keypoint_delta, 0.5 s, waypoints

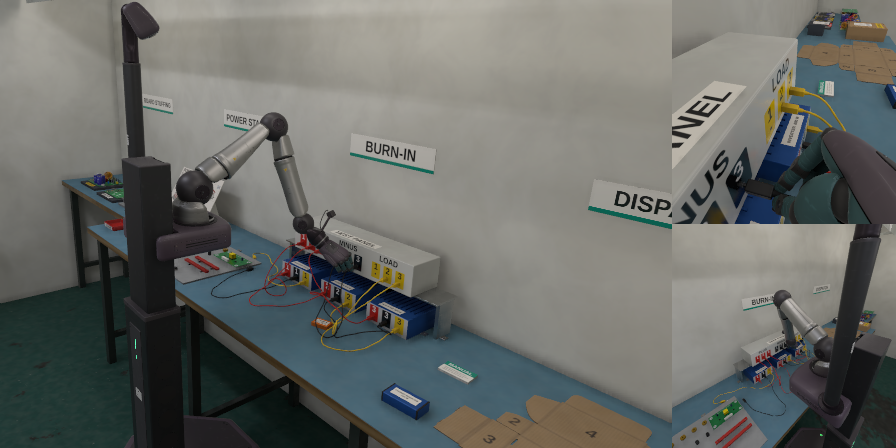R 87 718 1793, 42 82 39, 67 1 -74, 0, tips 11 41 124, 16 55 127, 7 44 67, -9 40 59, -21 40 54. Base. Camera 887, 2 29 96, 100 -5 0

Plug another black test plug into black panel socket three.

R510498515500499502500499502t506524490i505472488m500501496r500501497l500501497 B500500500
